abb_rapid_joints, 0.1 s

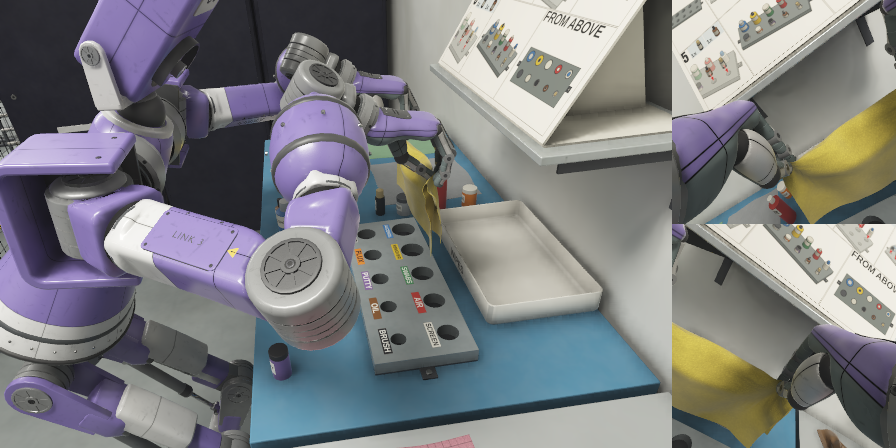R joints 115 41 -63 129 -138 99 -108, 532 -96 268, 36 1 -93, 93 0 36, 0, tips 14 47 121, 17 58 125, 3 54 124, -13 52 121. L joints 108 36 -55 128 37 -106 67, 532 87 267, 35 0 -94, -94 0 -35, 0, tips 13 -42 122, 22 -51 126, 5 -53 124, -12 -47 122. Torso joints 357. Base. Camera 344 -743 597, 5 85 -52, 99 -11 -8
T_ROB_R: MoveAbsJ [115.3,41.4,-62.9,129.1,-137.8,99.4,-108.0], vmax, fine, tool0;
T_ROB_R: g_MoveTo 0.0;
T_ROB_R: Set_thumb [14.3,46.7,120.8];
T_ROB_R: Set_index [16.6,57.9,124.7];
T_ROB_R: Set_middle [3.0,54.0,123.6];
T_ROB_R: Set_ring [-12.6,51.6,121.4];
T_ROB_L: MoveAbsJ [108.1,35.7,-55.0,128.4,37.1,-105.6,66.6], vmax, fine, tool0;
T_ROB_L: g_MoveTo 0.0;
T_ROB_L: Set_thumb [13.0,-42.2,122.1];
T_ROB_L: Set_index [21.9,-50.7,125.8];
T_ROB_L: Set_middle [5.3,-52.8,124.3];
T_ROB_L: Set_ring [-12.4,-47.0,121.8];
Set_torso [357.2];
Set_base [0.0,0.0,0.0];

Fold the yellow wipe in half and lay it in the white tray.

T_ROB_R: MoveAbsJ [113.5,41.7,-64.9,129.9,-141.6,98.0,-107.2], vmax, fine, tool0;
T_ROB_R: Set_thumb [19.5,71.5,106.4];
T_ROB_R: Set_index [19.4,37.8,115.6];
T_ROB_R: Set_middle [4.5,46.6,120.0];
T_ROB_R: Set_ring [-12.6,51.5,121.4];
T_ROB_L: MoveAbsJ [105.7,36.9,-56.4,129.6,33.5,-103.5,67.1], vmax, fine, tool0;
T_ROB_L: Set_thumb [20.0,-71.7,106.5];
T_ROB_L: Set_index [18.0,-25.2,112.6];
T_ROB_L: Set_middle [4.7,-44.9,120.1];
T_ROB_L: Set_ring [-12.4,-46.9,121.8];
Set_base [0.0,0.1,0.0];
